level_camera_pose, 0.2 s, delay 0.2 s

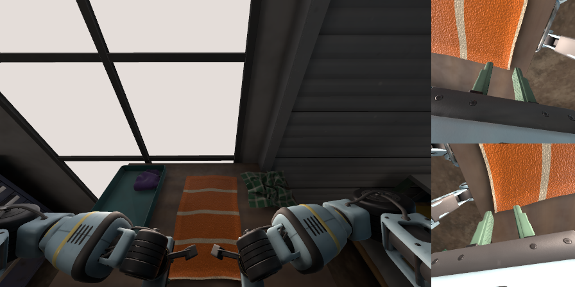R 87 567 105, 0 100 6, 0 -6 100, 36. L -144 566 106, -1 100 6, -1 6 -100, 36. Base. Head 0 38. Camera 627, 0 61 79, 100 0 0
R522642276500600506500494600036 L464642277499600506499506400036 B500500500 E500500

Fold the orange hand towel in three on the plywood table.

R520653276500600506502494600036 L464653276499600506498506400036
